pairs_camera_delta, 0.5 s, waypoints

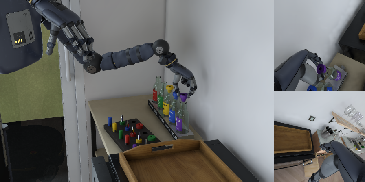R -168 -95 943, 0 93 36, 93 13 -33, 96, tips 15 -12 123, 21 106 124, 4 106 125, -13 107 122, -28 104 102. L 201 13 1627, 0 93 36, -98 -6 17, 26, tips 15 -27 124, 24 -67 125, 6 -68 124, -10 -43 56, -22 -42 51. Base. Camera 819, 0 -93 -36

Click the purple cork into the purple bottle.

R: position x=+0 y=+0 z=+0 | L: position x=+0 y=+19 z=+8 rotation rx=+0.0 ry=+0.0 rz=-0.1 grip=-15 thumb thumb_x=+4 thumb_y=-35 thumb_z=-15 index index_x=-3 index_y=+19 index_z=-6 middle middle_x=+0 middle_y=+17 middle_z=-7 ring ring_x=+0 ring_y=+0 ring_z=+1 little little_x=+0 little_y=+0 little_z=+0 | base forward=+0 left=+0 turn_left=+0.0
